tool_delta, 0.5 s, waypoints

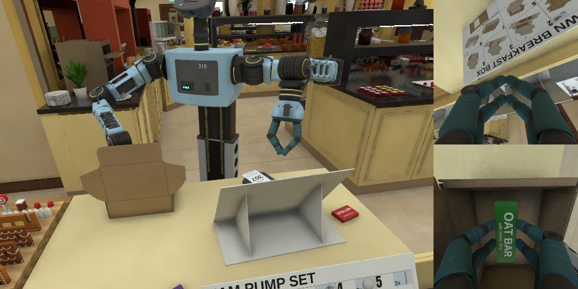R -364 617 867, 0 100 1, -13 -1 99, 28, tips 18 -22 130, 19 23 131, -19 22 130, -19 -22 131. L 174 332 643, -13 94 -32, 93 1 -36, 0, tips 18 7 131, 19 -6 130, -19 -6 130, -19 7 131. Base. Camera 1491, -1 44 90, 100 3 0

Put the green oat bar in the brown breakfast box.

R501499557501500500485t500512496i500481493m500482494r500517494 L500500500500500500500t500498499i500503499m500503499r500496498 B500500500
